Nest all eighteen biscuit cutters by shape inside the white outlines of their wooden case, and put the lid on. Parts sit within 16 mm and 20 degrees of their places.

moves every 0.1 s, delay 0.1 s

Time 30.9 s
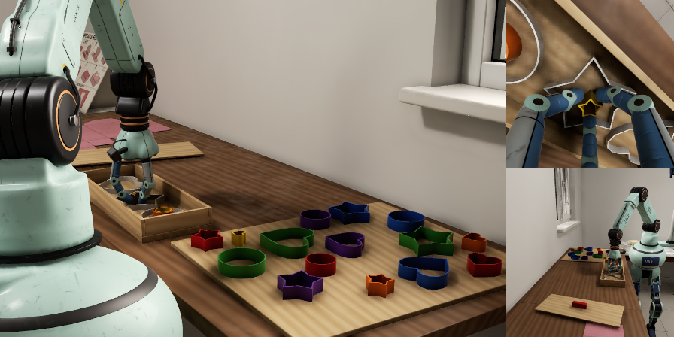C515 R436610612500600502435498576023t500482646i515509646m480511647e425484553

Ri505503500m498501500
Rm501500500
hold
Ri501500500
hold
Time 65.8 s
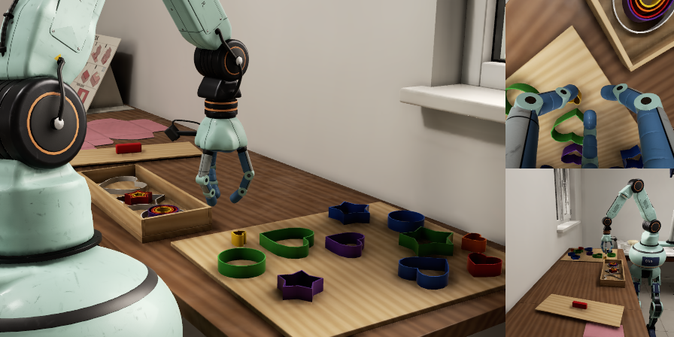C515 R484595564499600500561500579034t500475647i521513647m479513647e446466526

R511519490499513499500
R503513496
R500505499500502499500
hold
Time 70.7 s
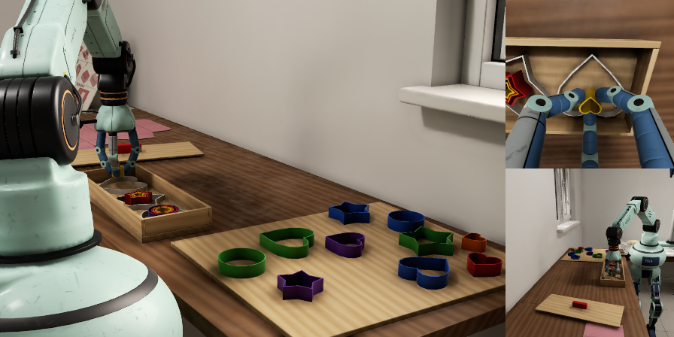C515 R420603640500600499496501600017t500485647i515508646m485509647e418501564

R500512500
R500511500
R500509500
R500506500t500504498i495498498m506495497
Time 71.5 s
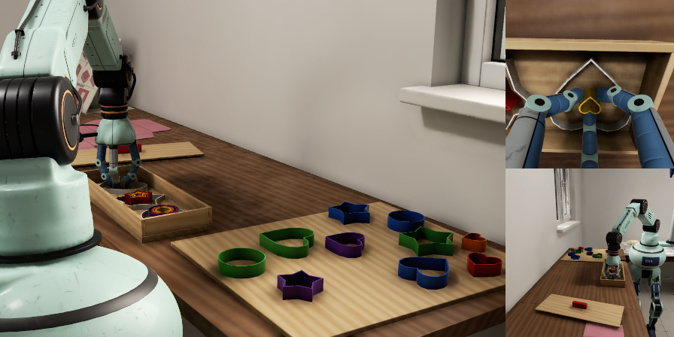C515 R420609641500600499496501600019t500483647i515509646m484509647e418505566

Rt500496500i504502500
Rt500497500i502501500m498501500
hold
hold
hold
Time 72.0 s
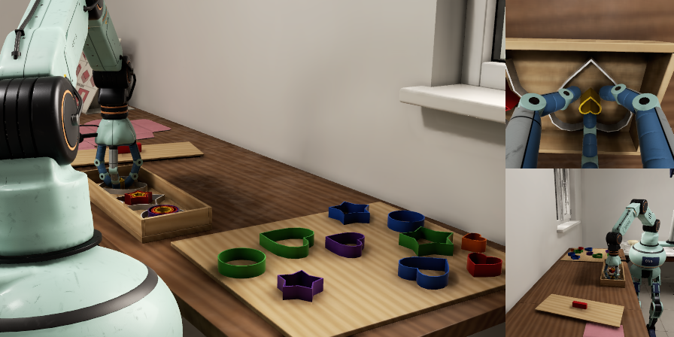C515 R420610640500600499496501600029t500478647i519511646m481511647e418505566

R500488500
R501476498
R507469491500501500500
R514470481t500494500i505503500m495502500
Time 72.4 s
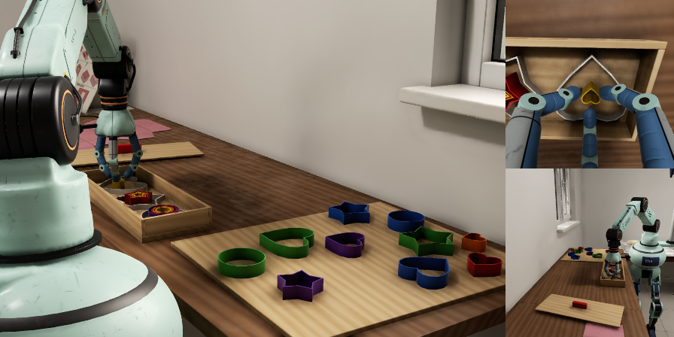C515 R420603640500600499497501600029t500478647i519511646m480511647e418501564

R522476469499501500500t500482500i515509500m485508500
R529484459499502500500t500481500i516510500m484509500
R533492454500502500500i512507500
R534497451500502500500
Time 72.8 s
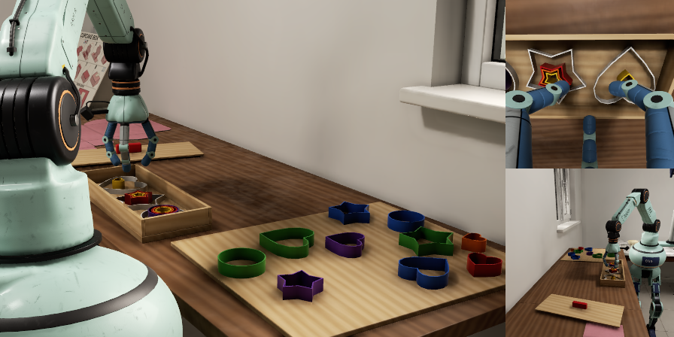C515 R429594627500600499499501600056t500463647i531518647m469517647e422487555

R535499449499502500500
R535499450499502499500
R535500450499502499500
R535500451499502500500
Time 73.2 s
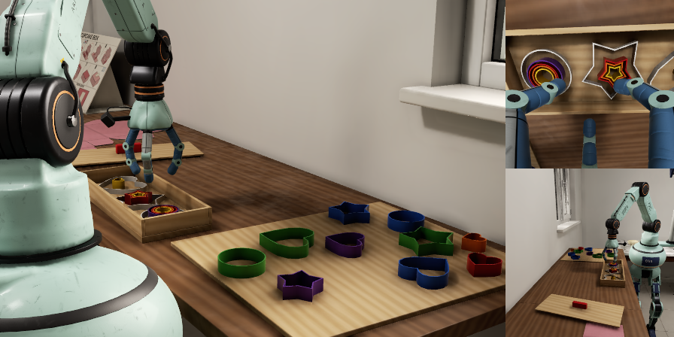C515 R447594603500600500502500600068t500458647i536521647m464521647e428474543

R535499451499502500500
R536499450499502500500
R535500450499502500500
R535500450499502499500
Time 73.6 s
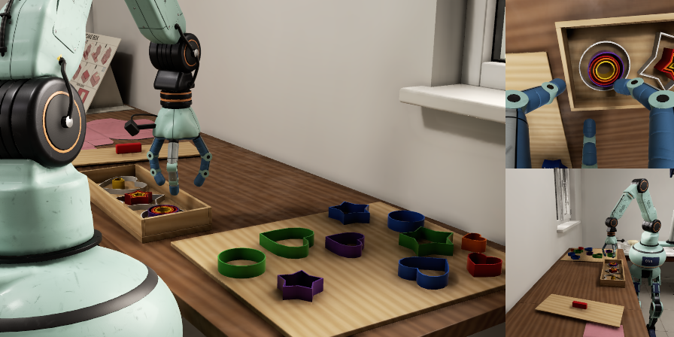C515 R463594581500600500505500600068t500458647i536521647m464521647e434467533

R535500451500503499500
R535500450
R535500450499502500500
R535500451499502500500
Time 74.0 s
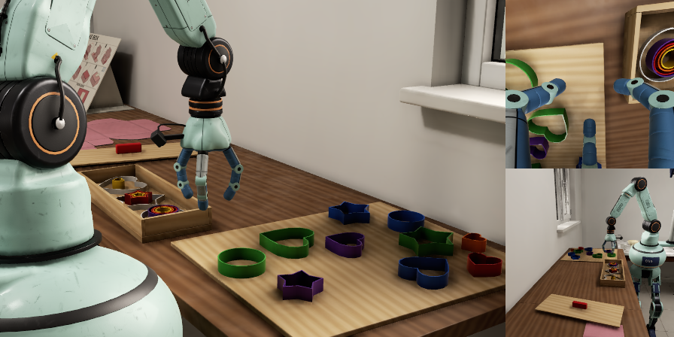C515 R478594559500600501508499600068t500458647i536521647m464521647e440463523

R536500451499502499500
R536500451499502499500
R536500450499502499500
R536500451499502500500
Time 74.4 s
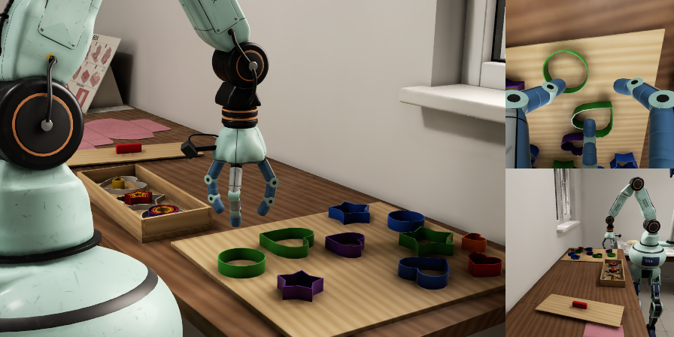C515 R493594537500600501511499599068t500458647i536521647m464521647e448461515

R536501451499502500500
R536502452499502499500
R533507455499502499500
R527514462499502499500
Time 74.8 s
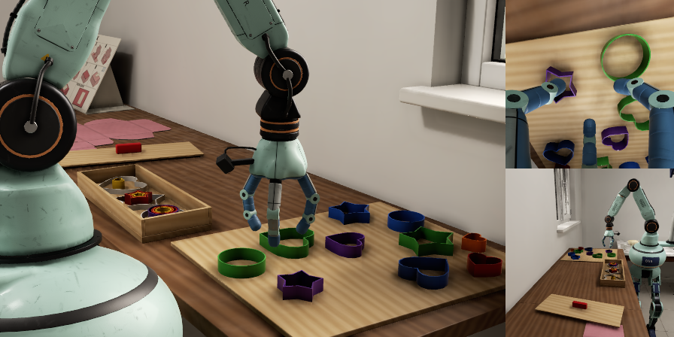C515 R509594516500600501514499599068t500458647i536521647m464521647e458462506

R518518476
R509517490499501500500
R504511497
hold
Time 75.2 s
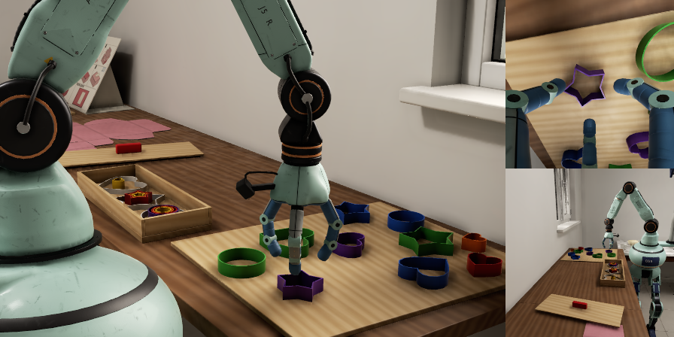C515 R515601507499600500516500599068t500458647i536521647m464521647e468466503

R500500500500500499500
hold
hold
R501508500
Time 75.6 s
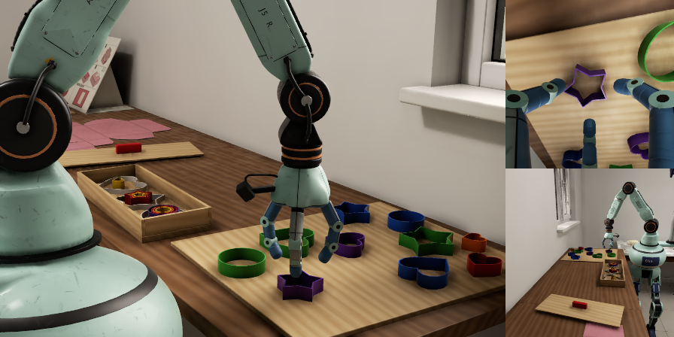C515 R515602507500600500516500599068t500458647i536521647m464521647e469467503

R501516500
R501517500
R501514500
R500511500
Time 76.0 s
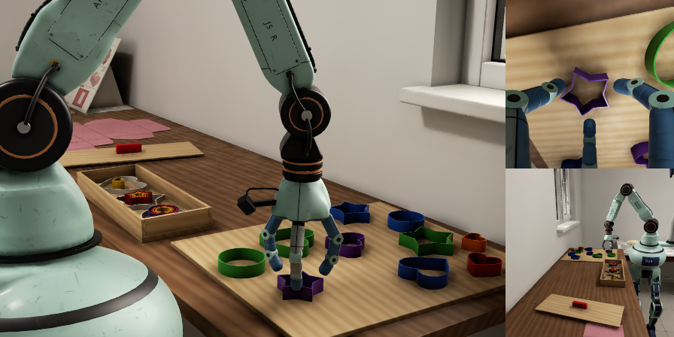C515 R516608507500600500516500599068t500458647i536521647m464521647e473469504

R500508500t500505500i496497500m505497500
R500505500
Rt500505500i496498500m505497500
Rt500506500i496498500m505497500
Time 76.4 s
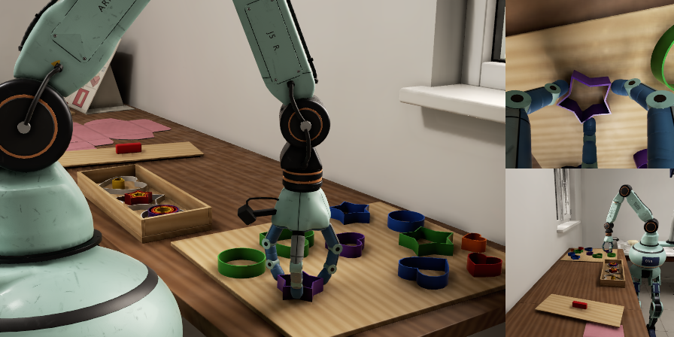C515 R516611507500600500516500599060t500462647i533519647m467518647e476472505

Rt500506500i496498500m506497500
Rt500506500i496498500m506497500
Rt500502499i499499500m503498499
R500498500t500505498i495497498m506495497
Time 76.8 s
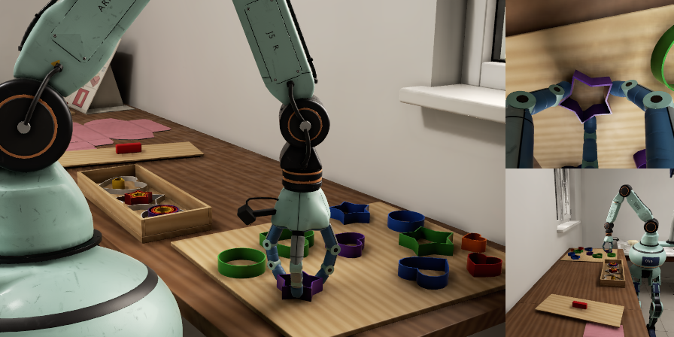C515 R516611507500600500516500599053t500466647i531518647m471517648e476472505

R500489500500499500500t500507498i493495498m508494497
R499479501m507494497
R494472508500498500500i496497499
R488470516500497500500m505494498
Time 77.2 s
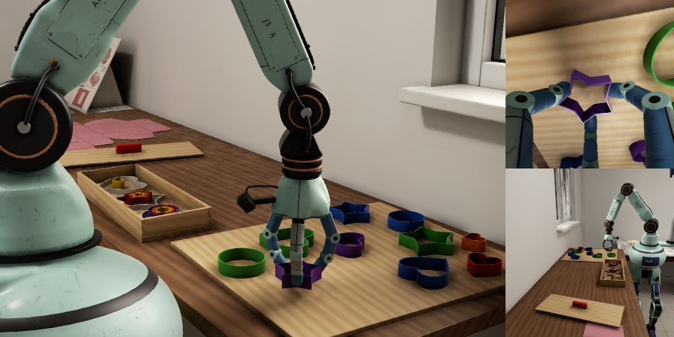C515 R515604508500600500515500599049t500466647i527516646m473517646e472469504

R480475528500496500500i498497499m504494498
R473483538500496501500
R468491544499495501500
R466497547500495501500m504492498
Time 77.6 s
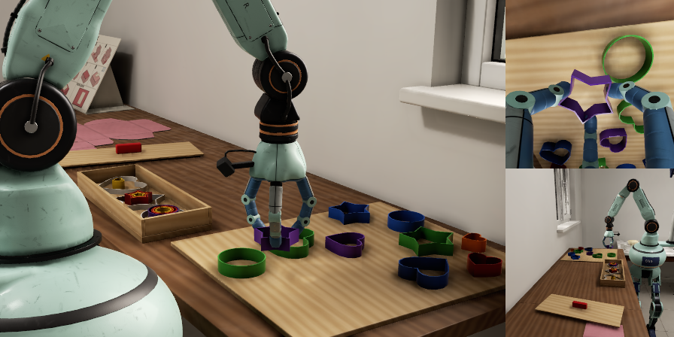C515 R506595521500600500509500600049t500466647i527516646m473517646e458462507

R465499548501495501500
R465500548501495500500
R464500549500495500500t500507498i500497500
R464500549500495501500
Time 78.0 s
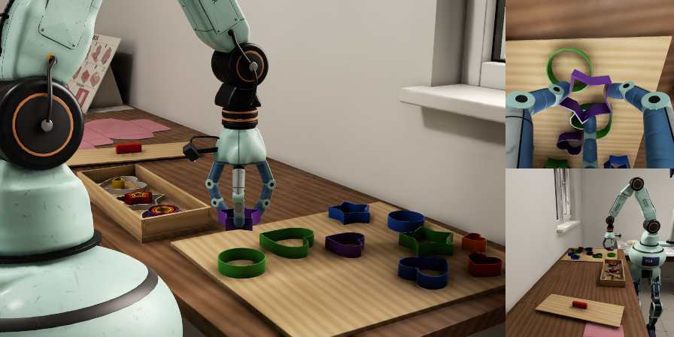C515 R490594542501600499501501600049t500465647i527516646m473516646e448461515

R465501549501495501500
R465501549501495501500m503493499
R464501549501495501500
R464501550501495501500
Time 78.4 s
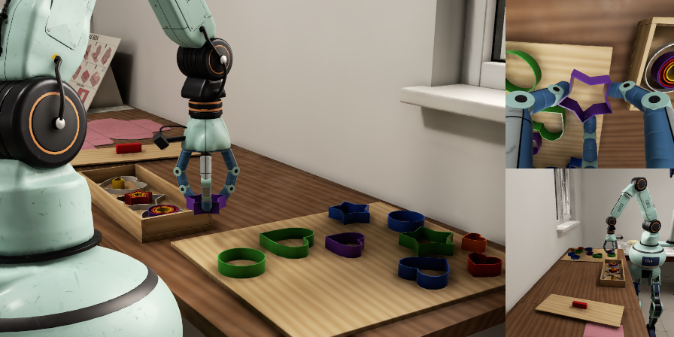C515 R474594563501600499494502600050t500465647i528516646m472516646e440463523

R465501549501495501500
R465501548501495501500
R464501549501496501500
R464501550501496501500
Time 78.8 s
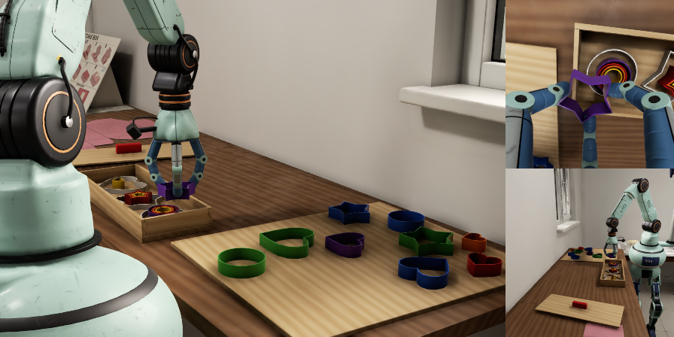C515 R458594584500600499487501599050t500465647i528516646m472516647e433467532

R464501550500495501500i500496499m504494498
R466502548500495501500
R468504544501495501500
R473506537501496501500
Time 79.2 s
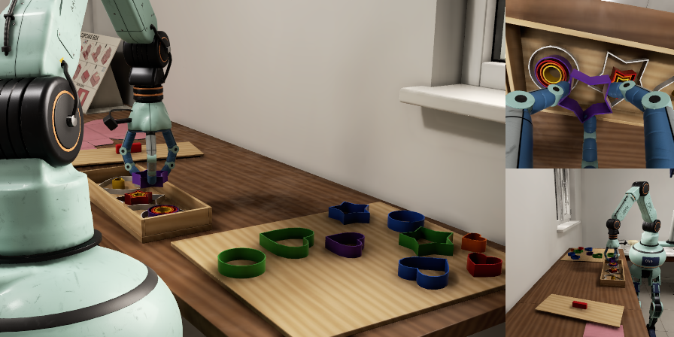C515 R443594605500600498480502598050t500465647i528516646m473516646e428474542

R482511525501497501500
R491514512
R497509504
R500503501
